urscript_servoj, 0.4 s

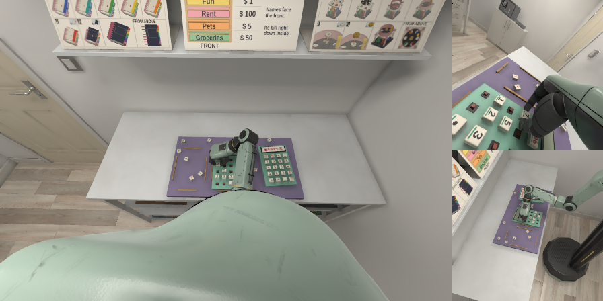R joints -8 15 83 42 -99 -90, 504 201 906, -2 8 -100, -25 97 8, 9, tips 19 36 149, 21 75 150, 8 53 76, -14 52 67. Torso joints 788. Base. Camera 96 22 1754, 50 16 -85, 31 -95 0
servoj([-0.1433, 0.2547, 1.4425, 0.7350, -1.7338, -1.5669])
rq_move(234)
set_thumb([0.019, 0.036, 0.149])
set_index([0.021, 0.075, 0.150])
set_middle([0.008, 0.053, 0.076])
set_ring([-0.014, 0.052, 0.067])
set_torso([0.788])
set_base([0.000, 0.000, 0.0000])

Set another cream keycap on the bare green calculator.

servoj([-0.1461, 0.2549, 1.4819, 0.7396, -1.7605, -1.5382])
rq_move(215)
set_thumb([0.020, 0.028, 0.149])
set_index([0.020, 0.082, 0.150])
set_middle([0.008, 0.050, 0.080])
set_ring([-0.014, 0.050, 0.073])
